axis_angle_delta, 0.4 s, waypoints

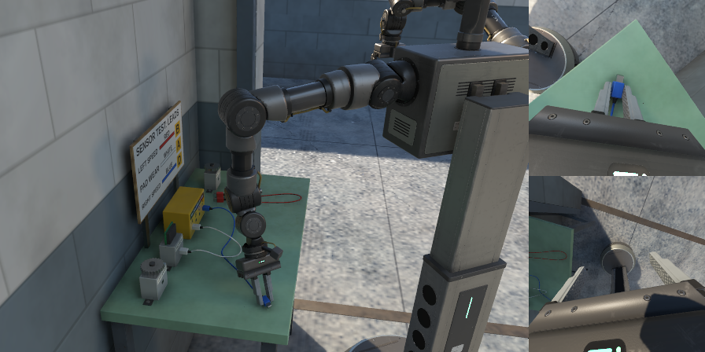R 548 -111 436, 0 0 -100, 0 -100 0, 110. L -42 607 16, -42 -7 -91, -17 99 1, 21. Camera -951 980 869, 83 -33 -44, -36 -93 3

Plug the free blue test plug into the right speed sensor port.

right position: 0.0 0.0 0.0
left position: 0.0 0.0 0.0; gripper: 0.0
